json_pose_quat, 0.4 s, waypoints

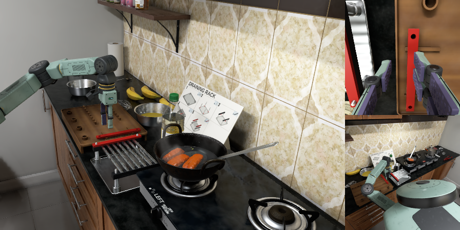R 716 -106 122, 0 0 -100, -2 100 0, 32. Base. Camera 364 -1334 699, 43 81 -39, 89 -46 4
{"arm": {"position": [0.716, -0.106, 0.122], "rotation": [0.000, -0.009, 1.000, 0.000], "gripper": 0.032}, "base": [0.000, 0.000, 0.000]}

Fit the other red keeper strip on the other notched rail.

{"arm": {"position": [0.716, -0.085, 0.116], "rotation": [-0.002, -0.021, 1.000, 0.002]}}
